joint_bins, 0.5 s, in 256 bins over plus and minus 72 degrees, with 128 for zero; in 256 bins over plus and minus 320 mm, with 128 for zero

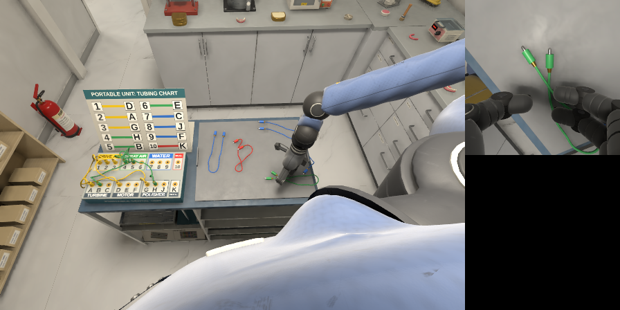R joints 78 74 -123 126 -51 -19 -165, 395 -413 55, -7 13 -99, 45 -88 -15, 24, tips 0 -24 158, 15 23 160, -15 23 160. Torso joints 919. Base. Head -25 58. Camera 117 -39 900, 47 -22 -85, -43 -90 0

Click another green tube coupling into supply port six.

125 122 129 122 131 129 124 33 128 129 128 128 126 128 128 126 128 128 128 128 128 128 128
